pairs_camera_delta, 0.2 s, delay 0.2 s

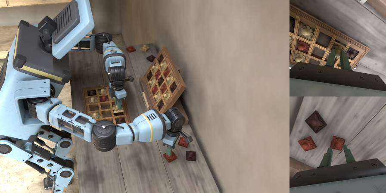R 122 247 1517, -3 75 66, -45 58 -68, 36. L -138 44 1708, -3 75 66, 46 59 -66, 17. Base. Camera 1238, 3 -75 -66

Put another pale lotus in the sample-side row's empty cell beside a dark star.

R: position x=+0 y=+0 z=+0 | L: position x=+0 y=+8 z=+7 rotation rx=+0.1 ry=-0.2 rz=-0.2 grip=-17 | base forward=+0 left=+0 turn_left=+0.0
